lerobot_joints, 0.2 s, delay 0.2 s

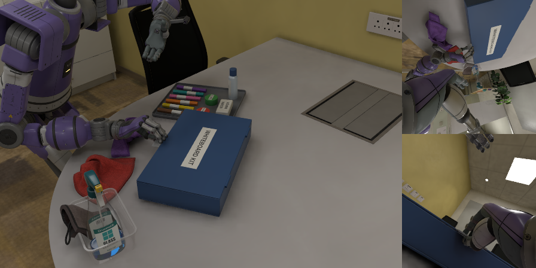R joints 6 19 -21 118 -100 -28 106, 461 -141 85, 87 0 -49, 49 0 87, 2, tips 16 36 124, 23 53 125, 5 54 124, -12 52 122. L joints 110 65 -86 134 -51 16 -25, 421 -7 365, 36 -85 39, 20 48 85, 96, tips 15 12 123, 21 -106 124, 4 -106 125, -13 -107 122. Torso joints 397. Base. Camera 966 -1147 847, -28 78 -56, 95 32 -4
{"right_j1.pos": 6.2, "right_j2.pos": 18.7, "right_j3.pos": -21.4, "right_j4.pos": 117.5, "right_j5.pos": -99.6, "right_j6.pos": -28.2, "right_j7.pos": 105.6, "right_grip.pos": 2, "right_thumb_x.pos": 15.8, "right_thumb_y.pos": 35.9, "right_thumb_z.pos": 123.7, "right_index_x.pos": 22.7, "right_index_y.pos": 52.6, "right_index_z.pos": 125.3, "right_middle_x.pos": 4.8, "right_middle_y.pos": 53.8, "right_middle_z.pos": 124.5, "right_ring_x.pos": -11.8, "right_ring_y.pos": 51.6, "right_ring_z.pos": 121.7, "left_j1.pos": 110.1, "left_j2.pos": 65.1, "left_j3.pos": -85.7, "left_j4.pos": 134.3, "left_j5.pos": -50.9, "left_j6.pos": 16.2, "left_j7.pos": -25.0, "left_grip.pos": 100, "left_thumb_x.pos": 15.1, "left_thumb_y.pos": 12.0, "left_thumb_z.pos": 123.1, "left_index_x.pos": 21.1, "left_index_y.pos": -105.7, "left_index_z.pos": 124.2, "left_middle_x.pos": 4.0, "left_middle_y.pos": -106.2, "left_middle_z.pos": 125.3, "left_ring_x.pos": -12.5, "left_ring_y.pos": -106.9, "left_ring_z.pos": 121.6, "t1.pos": 396.9, "forward.pos": 0.0, "left.pos": 0.0, "turn_left.pos": 0.0}

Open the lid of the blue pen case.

{"right_j1.pos": 5.6, "right_j2.pos": 18.3, "right_j3.pos": -20.9, "right_j4.pos": 118.2, "right_j5.pos": -98.4, "right_j6.pos": -27.5, "right_j7.pos": 104.1, "right_grip.pos": 0, "right_thumb_x.pos": 17.3, "right_thumb_y.pos": 59.4, "right_thumb_z.pos": 114.5, "right_index_x.pos": 20.0, "right_index_y.pos": 38.5, "right_index_z.pos": 118.7, "right_middle_x.pos": 4.9, "right_middle_y.pos": 49.2, "right_middle_z.pos": 121.7, "right_ring_x.pos": -11.6, "right_ring_y.pos": 47.4, "right_ring_z.pos": 119.8, "left_j1.pos": 102.1, "left_j2.pos": 63.7, "left_j3.pos": -86.1, "left_j4.pos": 135.7, "left_j5.pos": -23.2, "left_j6.pos": -7.5, "left_j7.pos": 6.6, "left_grip.pos": 100, "left_thumb_x.pos": 15.1, "left_thumb_y.pos": 12.0, "left_thumb_z.pos": 123.1, "left_index_x.pos": 21.1, "left_index_y.pos": -105.7, "left_index_z.pos": 124.2, "left_middle_x.pos": 4.0, "left_middle_y.pos": -106.2, "left_middle_z.pos": 125.3, "left_ring_x.pos": -12.5, "left_ring_y.pos": -106.9, "left_ring_z.pos": 121.6, "t1.pos": 397.0, "forward.pos": -0.1, "left.pos": 0.1, "turn_left.pos": 0.0}
